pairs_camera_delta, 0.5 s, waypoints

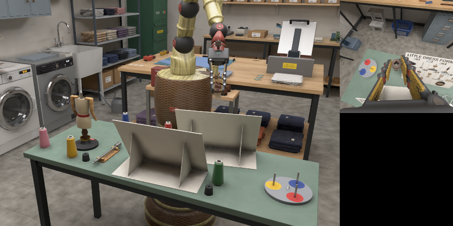R 205 -110 1364, -6 94 -33, -99 -2 12, 28. Base. Camera 805, 1 -94 -35

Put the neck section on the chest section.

position x=-197 y=-16 z=-6 rotation rx=-0.1 ry=+15.2 rz=+5.4 grip=-10 | base forward=+0 left=+0 turn_left=+0.0
